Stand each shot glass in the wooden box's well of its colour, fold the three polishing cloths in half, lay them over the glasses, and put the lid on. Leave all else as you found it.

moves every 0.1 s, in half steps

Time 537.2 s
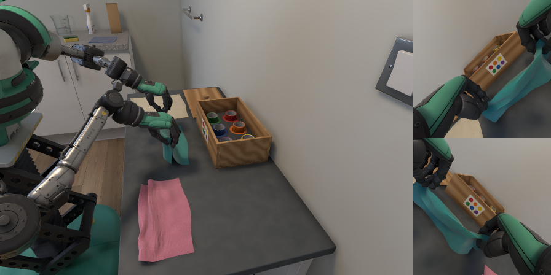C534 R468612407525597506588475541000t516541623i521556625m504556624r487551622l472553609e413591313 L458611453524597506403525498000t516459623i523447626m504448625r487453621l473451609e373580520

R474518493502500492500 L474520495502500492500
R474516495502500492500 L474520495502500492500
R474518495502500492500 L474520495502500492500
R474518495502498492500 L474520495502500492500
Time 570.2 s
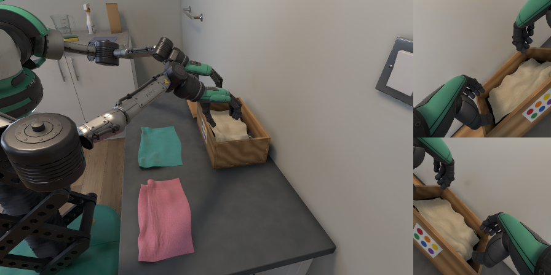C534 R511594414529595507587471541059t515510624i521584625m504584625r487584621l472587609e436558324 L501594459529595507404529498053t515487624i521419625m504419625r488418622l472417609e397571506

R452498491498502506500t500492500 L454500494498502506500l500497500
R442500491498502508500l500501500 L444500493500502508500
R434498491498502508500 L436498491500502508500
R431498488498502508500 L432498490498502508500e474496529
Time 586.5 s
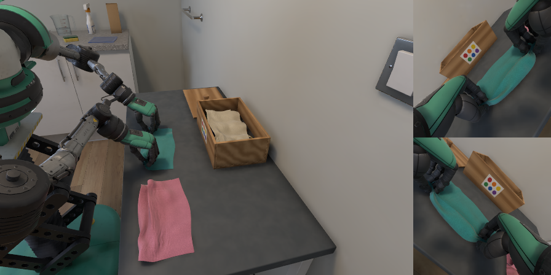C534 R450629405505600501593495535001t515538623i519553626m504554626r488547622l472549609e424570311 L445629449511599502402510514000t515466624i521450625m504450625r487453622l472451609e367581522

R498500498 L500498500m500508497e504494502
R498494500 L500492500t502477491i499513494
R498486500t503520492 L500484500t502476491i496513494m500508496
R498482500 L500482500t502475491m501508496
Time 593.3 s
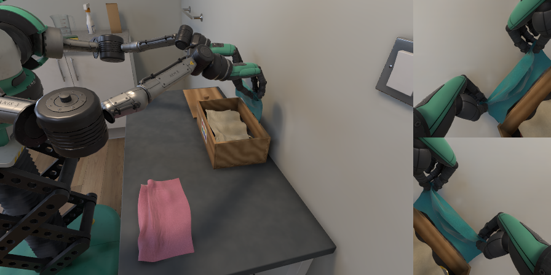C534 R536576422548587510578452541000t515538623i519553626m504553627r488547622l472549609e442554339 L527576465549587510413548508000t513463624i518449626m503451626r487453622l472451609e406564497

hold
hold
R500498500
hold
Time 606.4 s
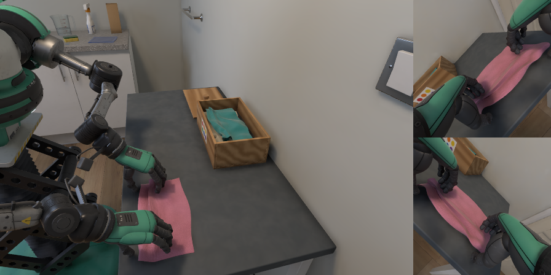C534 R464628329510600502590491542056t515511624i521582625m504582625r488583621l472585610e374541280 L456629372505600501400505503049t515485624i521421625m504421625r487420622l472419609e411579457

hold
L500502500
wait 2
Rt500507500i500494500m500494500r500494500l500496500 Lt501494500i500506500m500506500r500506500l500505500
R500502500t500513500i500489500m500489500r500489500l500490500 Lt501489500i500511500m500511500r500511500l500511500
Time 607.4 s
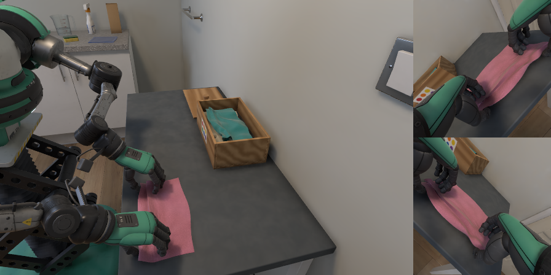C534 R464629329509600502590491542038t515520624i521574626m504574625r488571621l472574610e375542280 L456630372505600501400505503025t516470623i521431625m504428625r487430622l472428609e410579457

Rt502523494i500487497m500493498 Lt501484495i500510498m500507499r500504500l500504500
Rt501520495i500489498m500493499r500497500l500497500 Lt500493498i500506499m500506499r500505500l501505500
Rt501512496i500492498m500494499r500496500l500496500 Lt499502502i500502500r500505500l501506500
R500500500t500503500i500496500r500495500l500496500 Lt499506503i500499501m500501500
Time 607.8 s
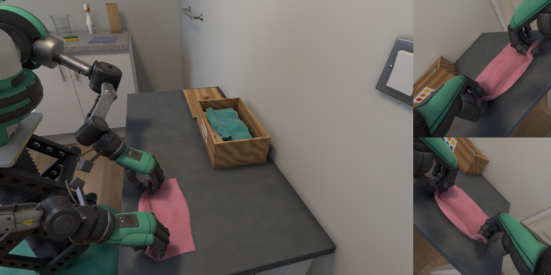C534 R465629329510600502590491542004t517543619i521560623m504565624r488566621l472568610e375542281 L456630372505600501400505503004t517456619i521439623m504436624r487436622l473434609e410579457

Rt499497502i500499500m500497500r500495500l500495500 Lt499507503m500500501r500504500l500504500
R500502500t499493503i500502501m500499501r500496500l500496500 L500500500t499506502
Rt499493503i500502501r500497500l500496500 Lt500505502i500499501r500503500l500502500
Rt499493503i500502501m500500501r500498500 Lt500504502i500499501
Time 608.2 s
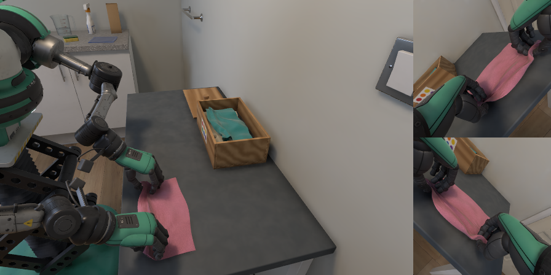C534 R465629329510600502590491542009t516538621i521560624m504563624r488561621l472563610e375542280 L456630372505600501400505503012t515464623i521438624m504436625r487440622l473438609e410579457

Rt500495502i500502501r500498500 Lt500503501l500501500
Rt500496502l501499500 Lm500501501r500501500l500502500
Rt500497501r500498500l501498500 Lr500501500
Lt500502500
Lt500502501
R500502500 Lr500501500
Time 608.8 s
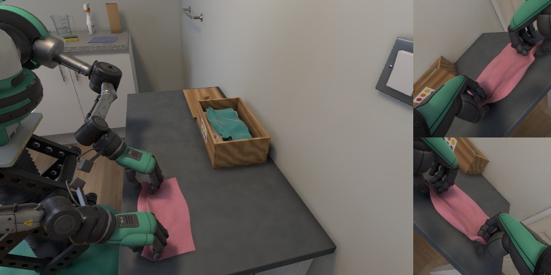C534 R465629329510600502590491542014t515534623i521562625m504563625r488558621l473560610e375542280 L456630372506600501400505503014t515467623i521438625m504437625r488441622l473440609e410579457

R500502500500500496500t500502500i500498500m500498500 L498502500502500494500t500496499i500502499m500502499
R498502498503500490500t501510497i500494498m500496499 L496504500505500484500t501488496i500506498m500504498l500501500e492514498
R496504500503500488500t502518493i500490497m500494498 L496504500505500482500t502481493i499510497m500506498
Rt502518493i500490497m500495498r500499500l500499500 L500502500503500488500t502483493i499509497m500505498
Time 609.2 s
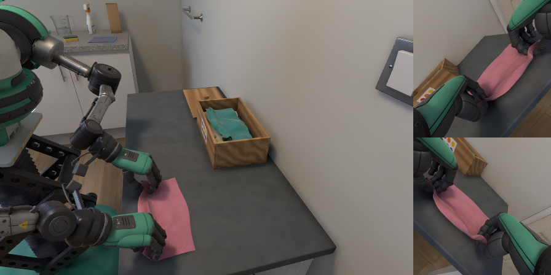C534 R464630329515599503590485542001t516542621i521557623m504559624r488558621l473560610e373542280 L455630372513599503401513503001t516458621i521442624m504441624r488442622l473441609e409581456

Lt501488495
R500498500t501510496 Li500508497m500503499r500501500
Rm500497500r500498500l500499500 Ll500501500
Rt501511496i499492498m501496500l500498500 Lr500501500
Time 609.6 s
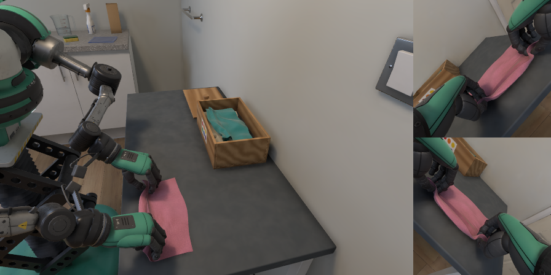C534 R465630329516599503590484542000t516543621i521557624m504558624r488556621l473558610e373542280 L456630372516599503401516504000t516457621i521442624m504442624r488443622l472441609e409581456

Lt501488495i500509497r500501500
Rt501512496i499491497m500496499r500499500
R500500500t501513495i499490497m500495499r500498500l500498500 Lm500503499
Rm500495498 Lt501488495r500501500l500501500
Rt501514494r500498500 Li499510497
R500502500i500489496m500494498l500499500
Rr500499500
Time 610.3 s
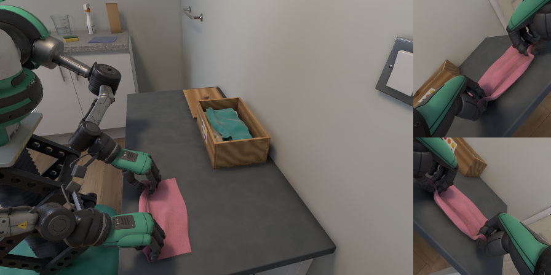C534 R465629329516599503589484542000t516543622i521557625m504557625r488553622l473555610e373542280 L456630372516599503401516504000t516457621i521442624m504443624r488445622l472443609e409581456

Lt501487495m501504499r500501500
Rr500499500l500499500
Ri499489496 Li500510497l500501500
Rt501515494 Li500511497
Lt501486494r500501500e494510500
R500498498 L500496500i499511496m500504499l500501500
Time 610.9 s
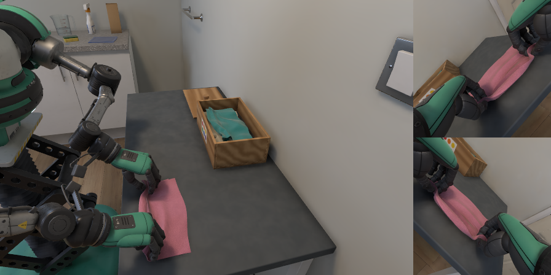C534 R465629329516599503589484542000t516543622i521557625m504557625r488552622l472554610e373542280 L456630372516599503401515504000t516457622i521442625m505443624r488446622l472444609e409582456

R502494498r500499500 L500492500t501485494i499511496e494510500
R502488500m501494497 L502488500
R504482502t501516493i499488495l500499500 L504484502i499512496m500504498r500501500l500501500
R504480502 L504482502t501484493m500505498
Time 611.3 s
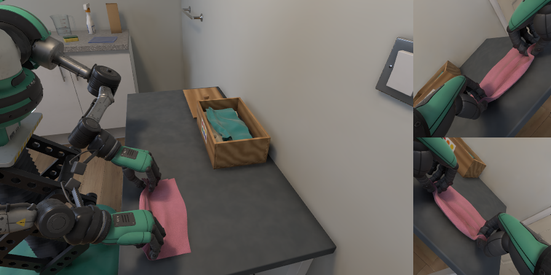C534 R465627329516599503590484542000t516543622i520557625m504556625r488551622l472553610e372541280 L456627372516599503401515504000t516457622i521442625m505444624r488447622l472445609e408583456

R504482502 L504482502
R504482500i500488496 L504480502
R506478500 L506478502i499513495r500501500l500501500
R510474503 L510474503
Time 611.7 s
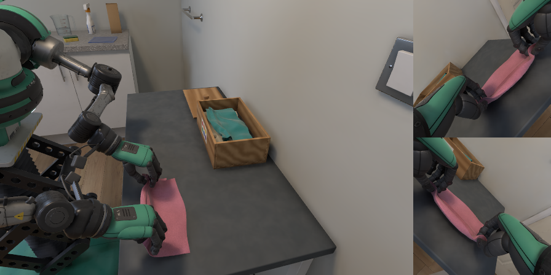C534 R466623329516599503590485542000t516543622i520557625m504556625r488551622l472553610e372540280 L457623373516599503401515504000t516457622i521442625m504444624r488447622l472446609e409581456

R514470505500498500500m500494498 L514470503
R516466505 L516464505500502500500
R518460503 L518460505
R520456505500500498500i500487495r500499500 L520456507500502498500e514470507
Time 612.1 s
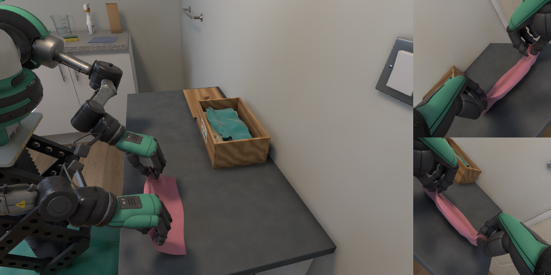C534 R470615330516599503589485543000t516543622i521557625m504555625r488551622l472553610e372539281 L461615373516599503401516505000t516457622i520442625m504444624r488448622l472446609e411578457

R520454505 L520454505e520456507
R520454505500498498500t501516493 L520454507e522448509
R522456507 L520456509500502500500e518456509
R521456511 L519456511500502498500e513460511
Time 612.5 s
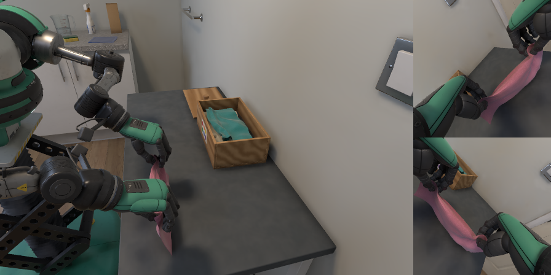C534 R474606331517599503589484543000t517543622i522556625m504555625r488550622l472553610e373539281 L465606375517599503402517506000t516457622i520442625m504444624r488448622l472446609e415569459

R519456517502500498500 L517456515e511456513
R515456519 L517456519500500498500e509458517
R515458521500500498500 L517456521500500498500e509462518
R515460521500500496500 L515460521500500496500e509458518
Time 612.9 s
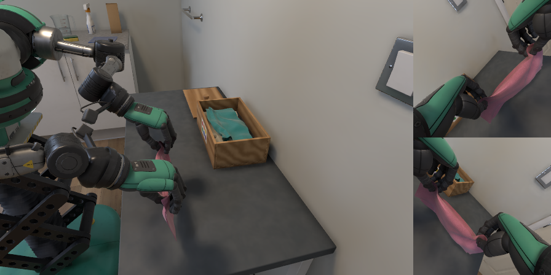C534 R478597336518598504588482543000t517543622i522556625m504555625r488550622l472553610e375539281 L469597379518598503402518506000t516457622i520442625m504444624r488448622l472446609e417561462

R515464521 L513462519e507460516
R513466517 L511466517502500498500e503470512
R509472513500500498500 L509474515e501482510
R507478510 L507478512e501480510
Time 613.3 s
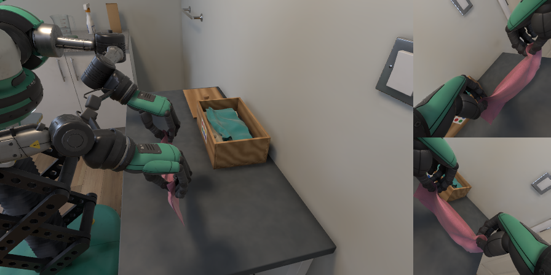C534 R480591339520598504588480543000t517543622i522556625m504555625r488550622l472553610e378541281 L472591382520598504402519506000t516457622i520442625m504444624r488448622l472446609e418554465

R506484508 L506484508e502478506
R504490506 L504490504e500478506
R502494502 L502494502500500498500e500484504
hold
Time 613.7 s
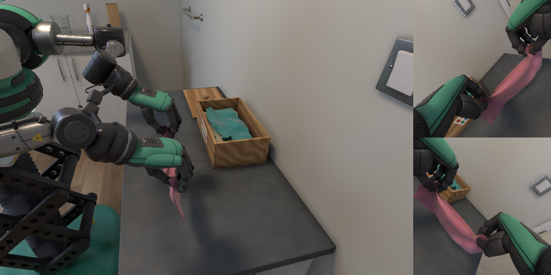C534 R481589340520598504588480543000t517543622i522556625m504555625r488550622l472553610e379541281 L472589383520598504402520506000t516457622i520442625m504444624r488448622l472446609e418550466

L500500500500500500500
hold
hold
hold
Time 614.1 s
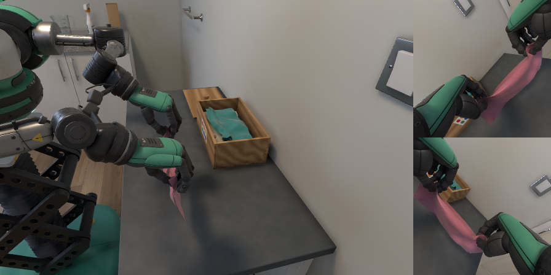C534 R481589340520598504588480543000t517543622i522556625m504555625r488550622l472553610e379541281 L472589383520598504402520506000t516457622i520442625m504444624r488448622l472446609e418550466

hold
hold
hold
hold
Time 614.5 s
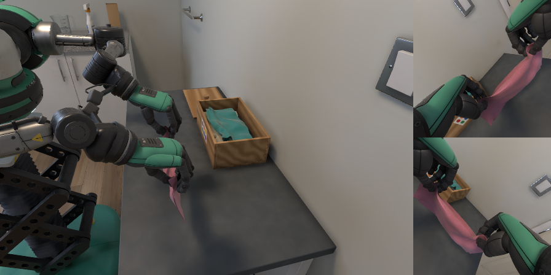C534 R481589340520598504588480543000t517543622i522556625m504555625r488550622l472553610e379541281 L472589383520598504402520506000t516457622i520442625m504444624r488448622l472446609e418550466

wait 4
R500498504 L500496504
R500496506 L502496506
R501492512 L503492512
R505488516500500498500 L505490516500500498500
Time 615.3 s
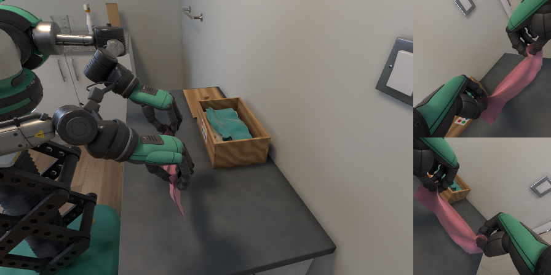C534 R482588341520598504588480543000t517543622i522556625m504555625r488550622l472553610e380541281 L473588385520598504402520506000t516457622i520442625m504444624r488448622l472446609e418550467

R507484522 L507486522
R507482526500500498500 L507482526500500498500
R508478532502500498500 L508478534500500498500
R510474537500500496500 L512476541500500498500
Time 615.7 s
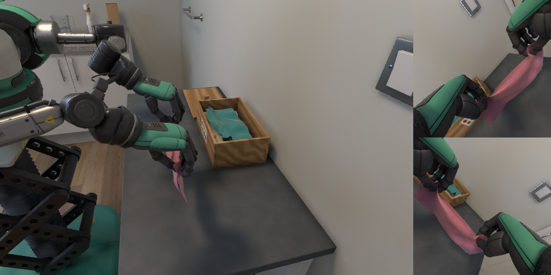C534 R483584347522598505588478543000t517543622i522556625m504555625r488550622l472553610e384543282 L475584391522597504403522506000t516456622i520442625m504444624r488448622l472446609e417549472

R514470543500500496500 L514474545500500498500
R515470549500500496500 L515472549502500496500e492484540
R517470551502500496500 L519472553502500496500e490482542
R517472553502500496500 L521474555500500496500
